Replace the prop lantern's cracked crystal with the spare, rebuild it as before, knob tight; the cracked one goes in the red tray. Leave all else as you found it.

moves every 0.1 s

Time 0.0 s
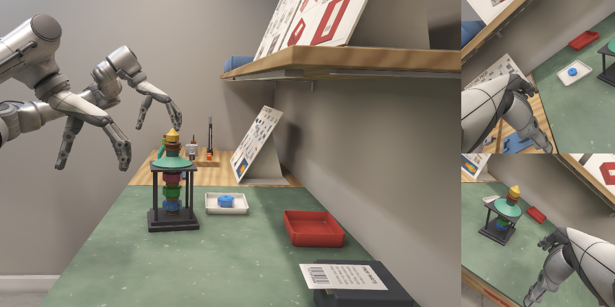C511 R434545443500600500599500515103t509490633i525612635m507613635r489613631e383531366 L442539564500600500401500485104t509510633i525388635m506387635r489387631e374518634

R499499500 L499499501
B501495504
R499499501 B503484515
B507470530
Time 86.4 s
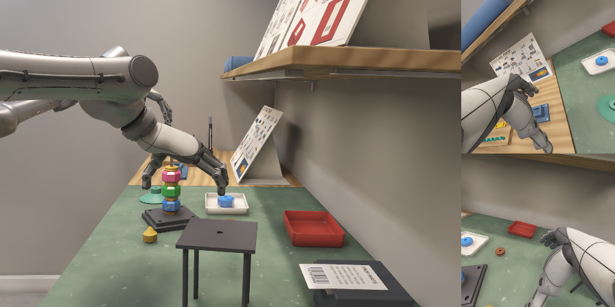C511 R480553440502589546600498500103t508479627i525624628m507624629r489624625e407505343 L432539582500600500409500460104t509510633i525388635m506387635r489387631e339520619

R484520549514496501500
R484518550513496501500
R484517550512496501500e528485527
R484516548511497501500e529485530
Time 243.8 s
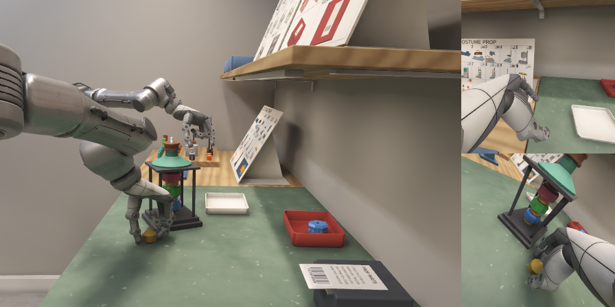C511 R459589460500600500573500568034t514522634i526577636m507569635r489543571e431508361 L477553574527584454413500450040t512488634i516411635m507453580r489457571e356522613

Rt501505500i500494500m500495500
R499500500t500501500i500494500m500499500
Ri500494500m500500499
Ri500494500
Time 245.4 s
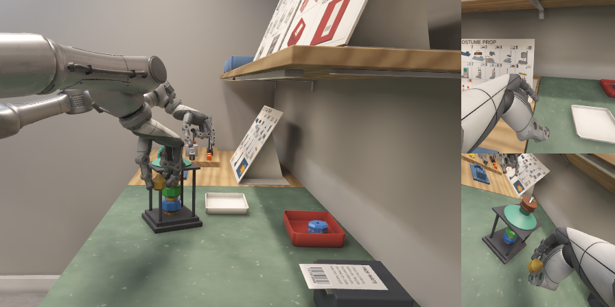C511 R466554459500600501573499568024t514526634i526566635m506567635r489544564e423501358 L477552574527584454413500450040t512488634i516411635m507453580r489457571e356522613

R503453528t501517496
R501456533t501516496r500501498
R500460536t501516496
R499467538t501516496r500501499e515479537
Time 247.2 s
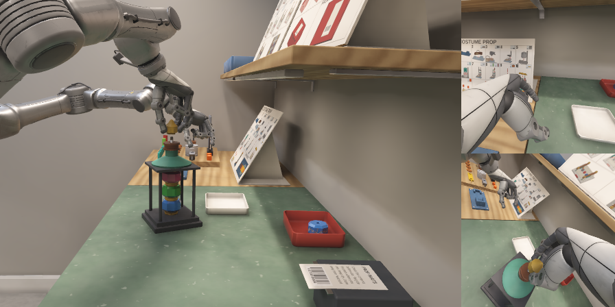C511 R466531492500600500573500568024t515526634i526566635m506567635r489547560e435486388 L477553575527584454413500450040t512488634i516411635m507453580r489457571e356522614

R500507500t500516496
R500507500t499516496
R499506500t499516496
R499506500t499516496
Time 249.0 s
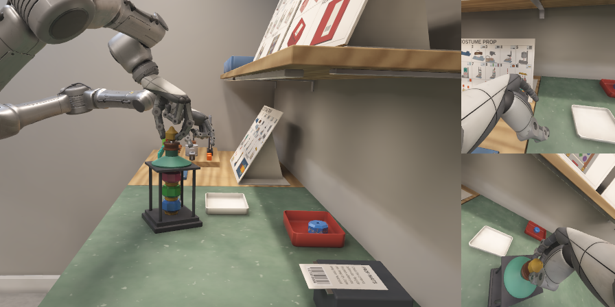C511 R467535492499600500597501477023t515526634i526565635m507566634r489547560e431472411 L477553575527584454413500450040t512488634i516411635m507453580r489457571e356522613

R498501498499544500500t499523494
R498501498499544500500t499523494
R497501498498544500500t499523494e495497545
R497501498499544500500t499523493e494498542
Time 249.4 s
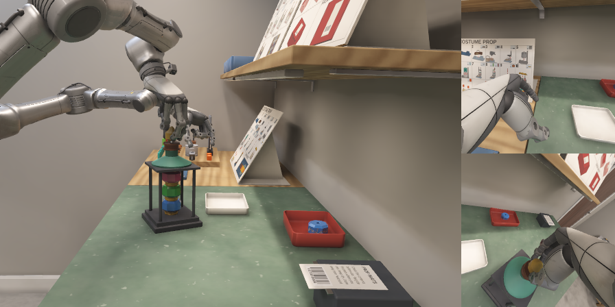C511 R466535491500600500563500422023t515526634i526565635m507566634r489547560e430470428 L477553575527584454414500450040t512488634i516411635m507453580r489457571e356522614

R497501499499545500500t499523493e498504538
R497501499500545501500t499523494e501507534
R497501499500544501500t499522494
R497501499500538500500t499522494e507513519
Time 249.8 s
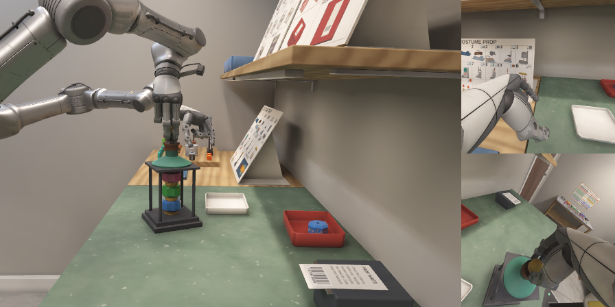C511 R466535491499600500510500401023t515527634i526566636m507566635r489547560e429472441 L477553575527584454413500450040t512488634i516411635m507453580r489457571e356522614

R498501499500529500500t499523494e503508516
R498501499500518500500t499512497i499494498m500495498
R498501499500509500500t500501500i500500501m500499500e501503508
Rt500499500i500501500m500501500
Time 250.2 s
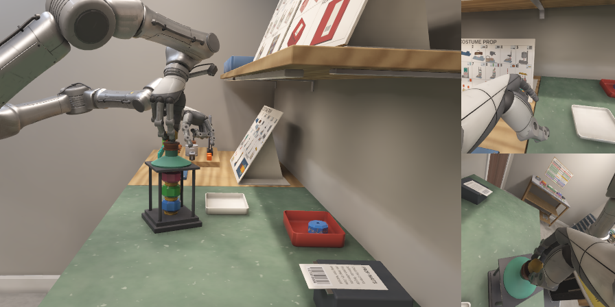C511 R465535491500600500473500404024t514526634i526565635m507566635r489547560e429473445 L477552575527584454414500450040t512488634i516411635m507453580r489457571e356522614

hold
R499501499500496500500t500499500i500501499m500501500
R500500499500488500500m500501500
R500499498500477500500t499496500i500505500m500506500
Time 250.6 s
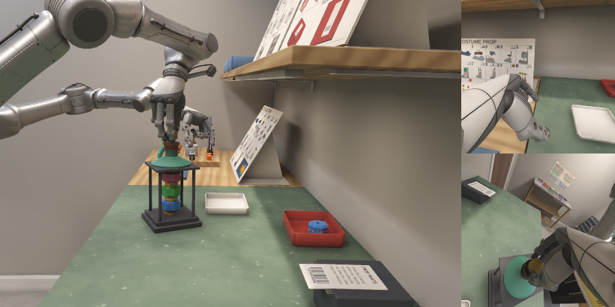C511 R465536491499600499480499402028t514524634i527568636m507568635r489547560e428472445 L477553575527584454413500450040t512488634i516411635m507453580r489457571e356522614

R500499498500466500500t499494500i500512500m500511500r500498505
R499499499500461500500t499497500i499511500e490487488
R500499499500459500500t500501500i499506500m500505501r500499506
R500498499500459500500r500499506
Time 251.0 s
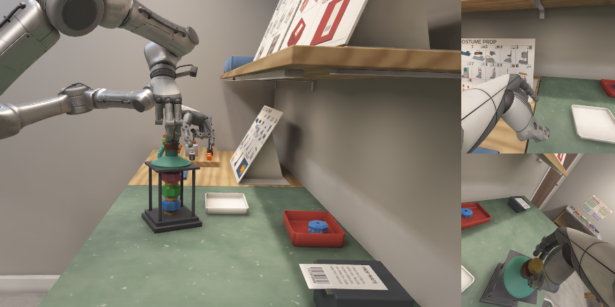C511 R466536491499600499534499406043t514520634i526579636m507579635r489545565e424467438 L477552575527584454413500450040t512488634i516411635m507453580r489457571e356522614

R500499498501459500500t501503500i500499500r500499505e495491473
R500499498501459499500r500499504
R500498499501459499500r500499502
R500498500501459500500
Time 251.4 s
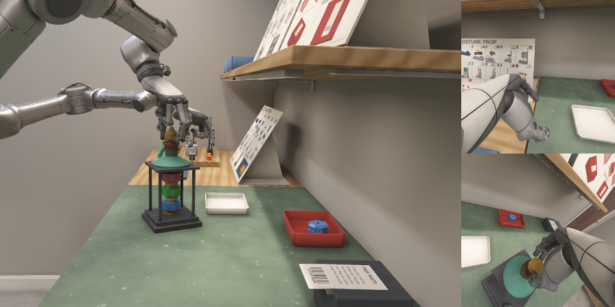C511 R466536491500600499582499443039t514523634i526578636m507579636r489544571e423464425 L477552575527584454413500450040t512488634i516411635m507453580r489457571e356522614

R500499500501459500500e503505461
R500499499501459500500
R499499499501459500500
R499499499501459500500
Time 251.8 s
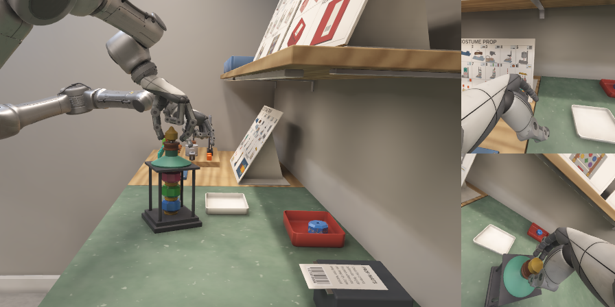C511 R466536492500600498600500493039t514523634i526578636m507579636r489543571e425467407 L477553575527584454413500450040t512488634i516411635m507453580r489457571e356522614

R499500500501459500500e511523460
R499500500501459500500
R498499500501459501500
R499499499502464501500e513528474
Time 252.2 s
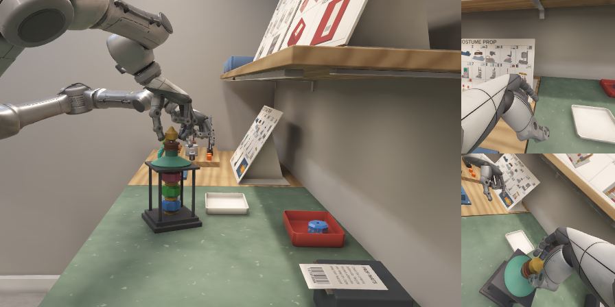C511 R466536492501600498581500559039t514523634i526578636m507579636r489543571e431478392 L477552575527584454414500450040t512488634i516411635m507453580r489457571e356522614

R500499499502473501500
R499499499502483501500t501504500i500496500m500496500
R499500499501492501500t501505500i500494500m500494500
Rt501505500m500494500
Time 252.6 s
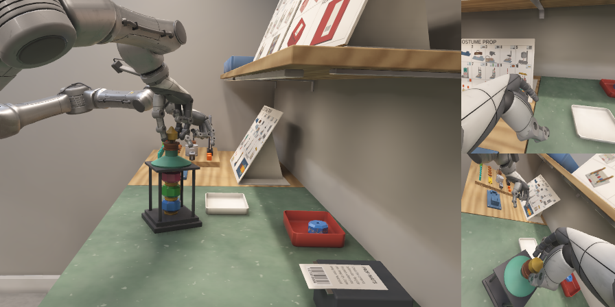C511 R466536492501600500561500580033t514526634i526575636m507575636r489543571e433484387 L477553575527584454413500450040t512488634i516411635m507453580r489457571e356522614

R499499500500499500500t501504500i500494500m500494500
Rt500499500i500494500m500494500
Ri500494500m500494500
Rt500505499i499498499m500497499
